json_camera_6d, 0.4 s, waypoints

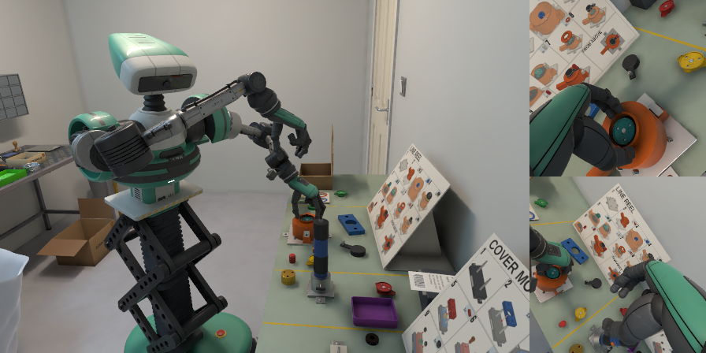R 68 -62 994, 5 94 34, 93 -16 32, 38, tips 15 20 124, 24 73 126, 6 74 125, -10 40 66, -21 39 60. L 143 134 1234, 6 94 32, -92 -7 38, 50, tips 15 -14 124, 24 -78 126, 6 -78 125, -10 -43 56, -22 -41 51. Base. Camera 621, -5 -94 -33
{"right": {"position": [0.068, -0.062, 0.994], "rotation": [-0.352, -0.300, 0.887, 0.935, -0.159, 0.317], "gripper": 0.038, "thumb": [0.015, 0.020, 0.124], "index": [0.024, 0.073, 0.126], "middle": [0.006, 0.074, 0.125], "ring": [-0.010, 0.040, 0.066], "little": [-0.021, 0.039, 0.060]}, "left": {"position": [0.143, 0.134, 1.234], "rotation": [-0.381, 0.320, -0.867, -0.923, -0.070, 0.379], "gripper": 0.050, "thumb": [0.015, -0.014, 0.124], "index": [0.024, -0.078, 0.126], "middle": [0.006, -0.078, 0.125], "ring": [-0.010, -0.043, 0.056], "little": [-0.022, -0.041, 0.051]}, "base": [0.000, 0.000, 0.000]}

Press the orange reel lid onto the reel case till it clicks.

{"right": {"position": [0.070, -0.061, 0.994], "rotation": [-0.352, -0.300, 0.887, 0.935, -0.158, 0.318], "gripper": 0.038, "thumb": [0.015, 0.021, 0.124], "index": [0.024, 0.073, 0.125], "middle": [0.006, 0.074, 0.125], "ring": [-0.010, 0.040, 0.066], "little": [-0.021, 0.039, 0.060]}, "left": {"position": [0.143, 0.152, 1.241], "rotation": [-0.381, 0.322, -0.867, -0.923, -0.076, 0.377], "gripper": 0.034, "thumb": [0.016, -0.032, 0.122], "index": [0.023, -0.069, 0.124], "middle": [0.006, -0.071, 0.124], "ring": [-0.010, -0.043, 0.056], "little": [-0.022, -0.041, 0.051]}, "base": [0.000, 0.000, 0.000]}
